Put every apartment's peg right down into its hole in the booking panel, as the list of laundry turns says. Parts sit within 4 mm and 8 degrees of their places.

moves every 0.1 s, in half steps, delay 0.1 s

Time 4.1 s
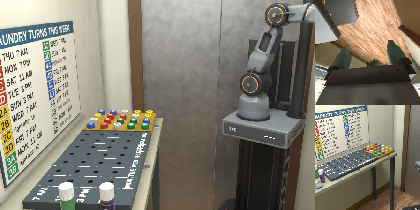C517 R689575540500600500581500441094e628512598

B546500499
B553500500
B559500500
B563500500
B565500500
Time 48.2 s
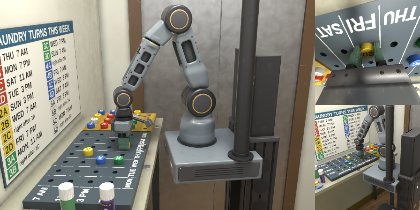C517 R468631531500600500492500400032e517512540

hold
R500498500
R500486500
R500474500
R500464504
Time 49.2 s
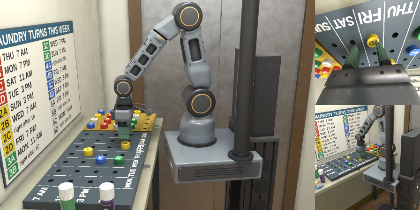C517 R468621537500600500492500400045e527510543

R503500589
R503502591
R501502592
R501502590
R503504585
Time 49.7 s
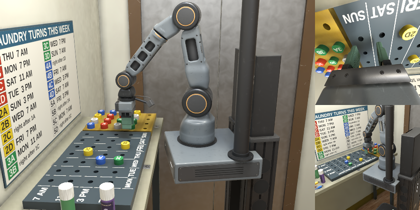C517 R469620561500600499492499400045e527510547

R503506578
R501508564
R500510549
R500512532
R501512519
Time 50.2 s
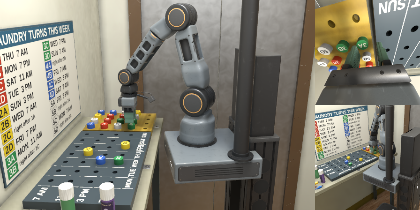C517 R469622580500600499492499400045e522511552

hold
hold
hold
hold
hold
R500512500
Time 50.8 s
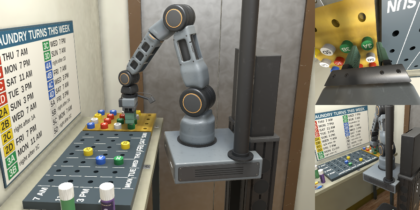C517 R469623582500600500492500400045e520512554

R500524500
R500528500
R500528500500500500478
R500522500
R500512500
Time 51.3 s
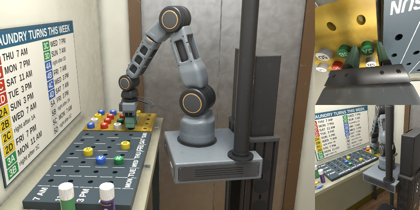C517 R469629582500600500492500400045e516513556

R500504500
hold
hold
R500500500500500500490
R500500500500500500490
R500496500500500500490
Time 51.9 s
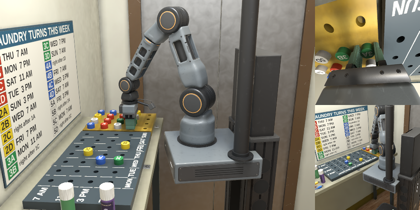C517 R469630582500600500492500400032e515514557

R500488500
R500476500
R500466500
R498460494
R495458487
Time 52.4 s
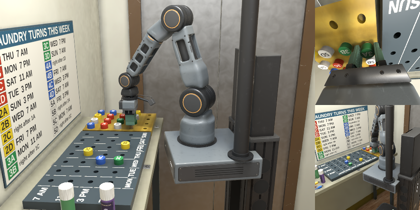C517 R469625582500600500492500400032e519512555

R489462472
R484468455
R478478433
R471490415
R467498404
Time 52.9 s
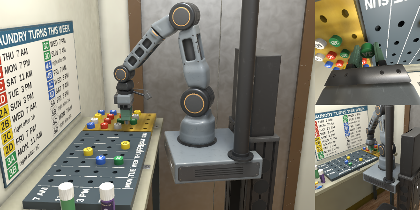C517 R466616572500600500492500400032e525510549

R465502400
R468502401
R466500402
R466500402
R466502402
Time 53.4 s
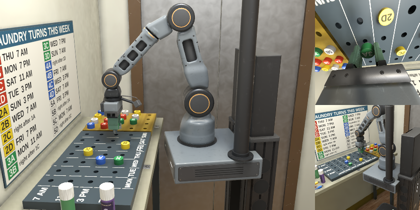C517 R456616543500600501492501400032e521511544

R466502402
R466500402
R465500400
R465502400
R466502402
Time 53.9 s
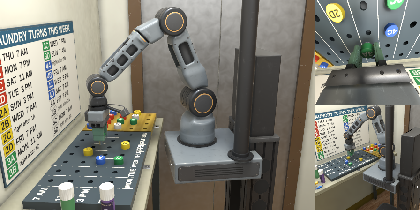C517 R446616515500600501492501400032e512514536

R466500402
R466500402
R466502402
R467504404
R468506412
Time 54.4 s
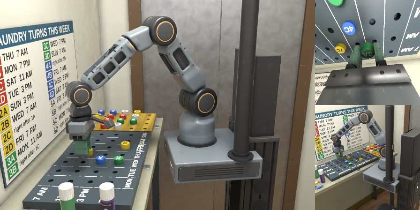C517 R437616489500600501492501400032e501521524

R472508423
R479510440
R486512458498500501500
R490512474
R495510487
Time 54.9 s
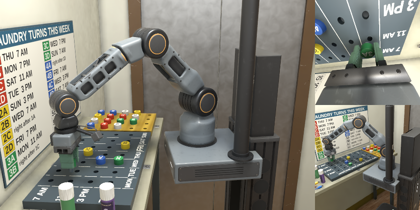C517 R431619472500600500492500400032e494530514

hold
hold
hold
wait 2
R498510501
R498520501
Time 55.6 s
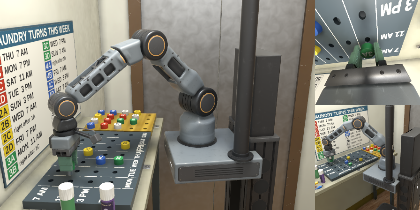C517 R431620470500600500492500400032e493531513

R498524501
R500524500
R500522500
R500520500
R500518500
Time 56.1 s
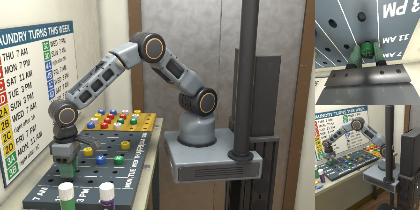C517 R430626471500600500492500400032e491533512

R500520500
R500526500
R500528500
R500518500
hold
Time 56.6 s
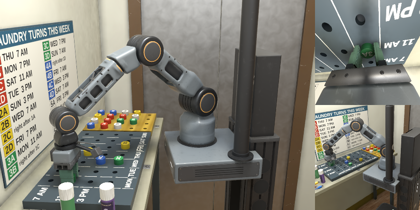C517 R431631470500600500492500400032e490535511

hold
R500508500500500500510
R500502500500500500513
hold
hold
hold
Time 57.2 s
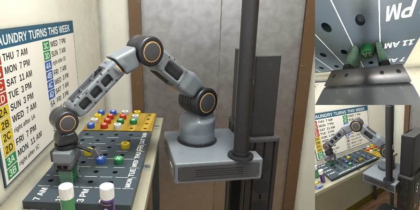C517 R431631470500600500492500400045e490536511

R500496500
R500486500
R501474502
R501464504
R502460512
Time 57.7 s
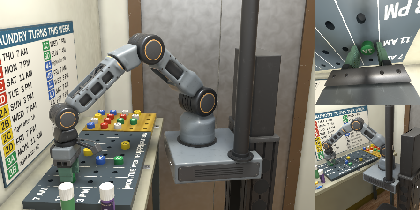C517 R431627471500600500492500400045e491534511

R510464531
R517474554
R522486577
R528496594
R532500604
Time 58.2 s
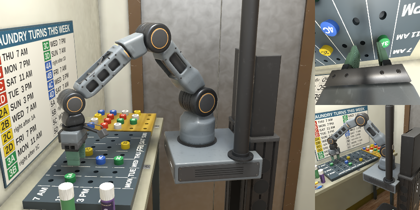C517 R435620484500600500492500400045e496526519

R532500605
R532500604
R532500604
R532500604
R532500604
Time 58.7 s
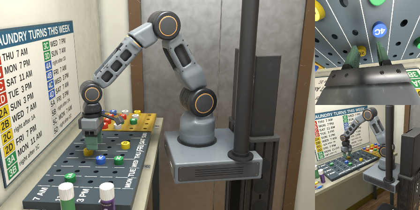C517 R444620513500600499492499400045e506517532

R530500604
R530500604
R532500604
R532500604
R531500606
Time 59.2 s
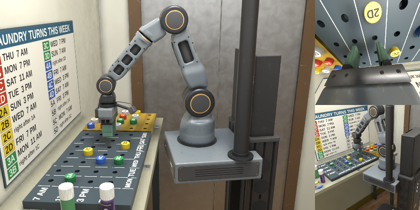C517 R453620541500600499492499400045e515513543

R531500606
R531500606
R530500604
R531500606
R531500606
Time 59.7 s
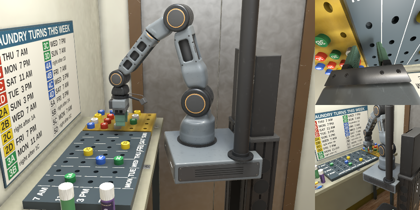C517 R462620570500600499492499400045e520511550

R528502599
R526504593
R521506576
R516510558
R510512537
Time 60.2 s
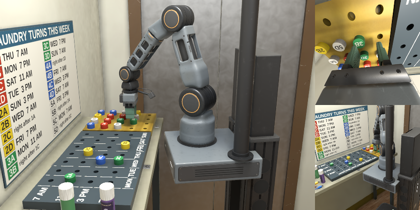C517 R470621593500600499492499400045e519512557

R504510522
R502506510502500499500
hold
hold
hold
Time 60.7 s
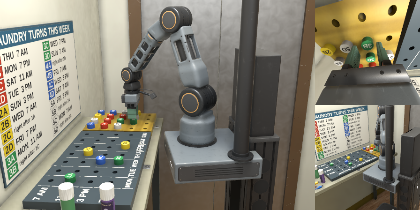C517 R471623597500600500492500400045e518513560

hold
R500512500
R500524500
R498530501
R500530500500500500478
R500522500
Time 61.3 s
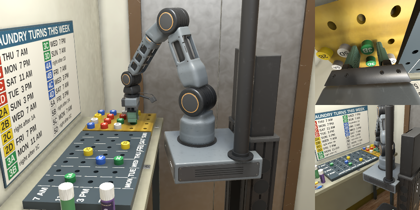C517 R470628597500600500492500400045e515515562

R500512500
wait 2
R500502500500500500490
R500502500500500500490
R500496500500500500490
R500488500
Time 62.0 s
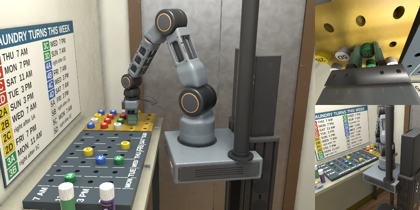C517 R471630597500600500492500400032e513516563

R500476500
R500466500
R499460496
R495458487
R490462469
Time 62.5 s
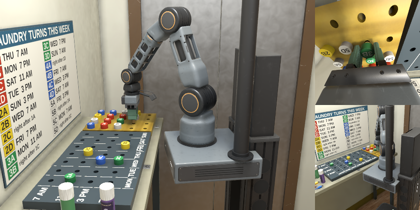C517 R470623597500600500492500400032e518513560

R483468451
R475478430
R470490411
R465498400
R464502396
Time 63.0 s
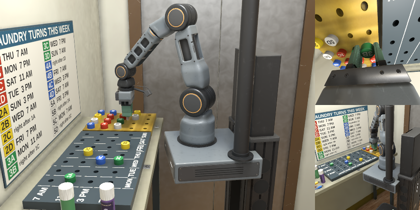C517 R465616581500600501492501400032e522511552

R465502400
R467504403
R471508419
R476512434
R484512453
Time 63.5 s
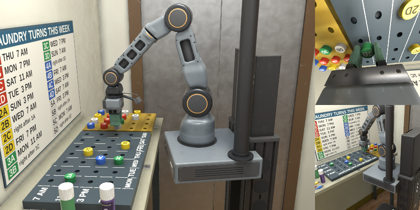C517 R456617556500600501492501400032e519511547

R489512472
R495510487
hold
R500502500
hold
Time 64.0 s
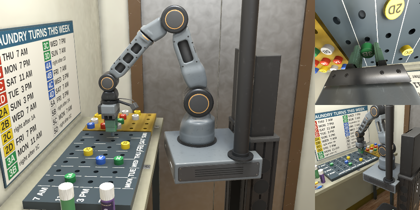C517 R453620548500600500492500400032e516512545

hold
hold
R500510500
R498520501
R499524503
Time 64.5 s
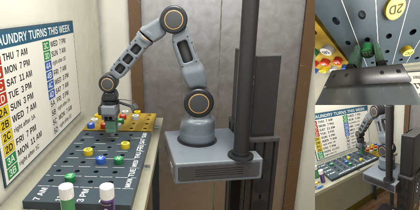C517 R453621548500600500492500400032e515513545

R501524502
R500522500
R497518499
R500518500
R500522500
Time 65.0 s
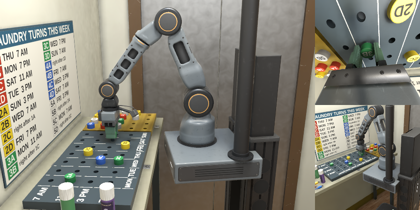C517 R453627548500600500492500400032e510514545

R500524500
R500526500
R500516500
hold
hold
R500508500500500500510
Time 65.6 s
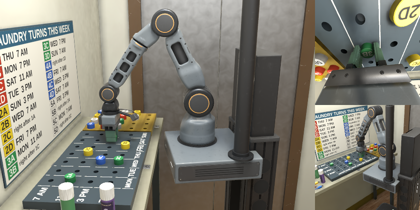C517 R453630548500600500492500400032e507515546

R500504500500500500513
R500502500
hold
hold
R500496500
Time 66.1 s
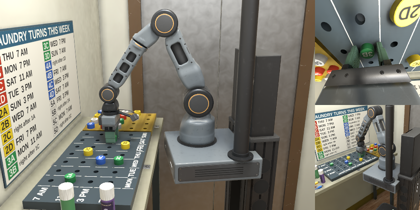C517 R453631548500600500492500400045e507516546

R500486500
R500474500
R500464504
R502460510
R508466527
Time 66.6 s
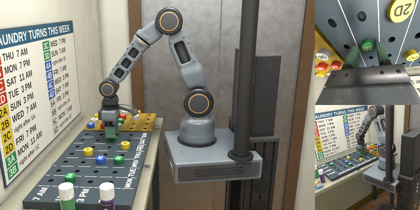C517 R453625549500600500492500400045e511514546

R514476548
R520488574
R524496589
R528500594
R528500594
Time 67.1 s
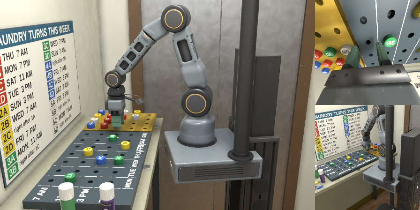C517 R458620567500600499492499400045e517512549

R528500594
R527502597
R527502597
R527502597
R527502590
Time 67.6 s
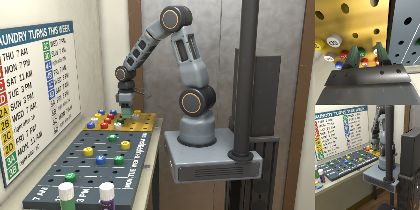C517 R466620592500600499492499400045e518513557

R524506583
R518508568
R514510552
R510512532
R505510519
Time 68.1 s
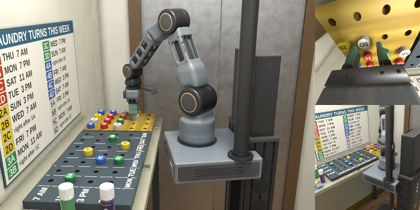C517 R471622611500600499492499400045e516515566

R501506508
hold
R500500500
hold
hold
R500512500
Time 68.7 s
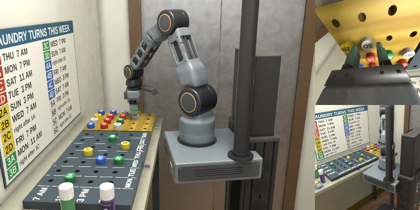C517 R472623613500600500492500400045e515516568

R500524500
R500530500
R500530500500500500478
R499522498
R499514498
